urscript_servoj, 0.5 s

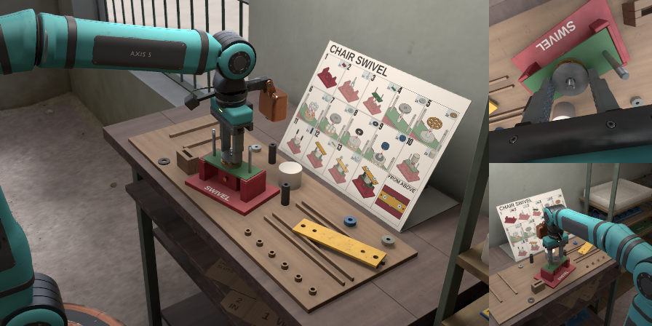R joints 17 -11 114 0 77 -3, 518 -142 109, 0 0 -100, 24 97 0, 45. Camera -212 -989 757, 57 63 -52, 74 -67 0
servoj([0.3012, -0.1911, 1.9871, 0.0012, 1.3403, -0.0596])
rq_move(151)

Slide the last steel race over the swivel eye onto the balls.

servoj([0.3023, -0.1914, 1.9876, 0.0013, 1.3410, -0.0608])
rq_move(116)
